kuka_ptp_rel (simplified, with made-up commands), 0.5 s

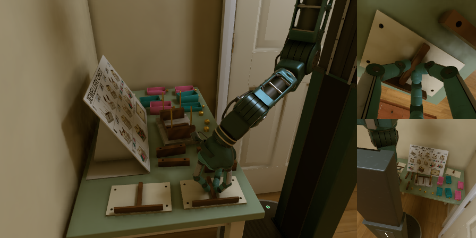R joints -33 -2 83 -31 -52 -128, 381 141 822, 0 0 -100, -99 11 0, 5, tips 0 -19 152, 6 3 148, -5 3 151. Torso joints 838. Base. Camera 592 627 1331, -19 -85 -49, -97 23 -1

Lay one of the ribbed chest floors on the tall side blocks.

PTP_REL {A1 0.00, A2 -1.06, A3 6.65, A4 1.99, A5 -4.85, A6 -3.42}
GRIP(34.2)
SET_thumb({thumb_x 0.0, thumb_y 4.1, thumb_z -3.8})
SET_index({index_x -3.3, index_y -1.9, index_z -4.3})
SET_middle({middle_x 2.4, middle_y -2.7, middle_z -4.1})
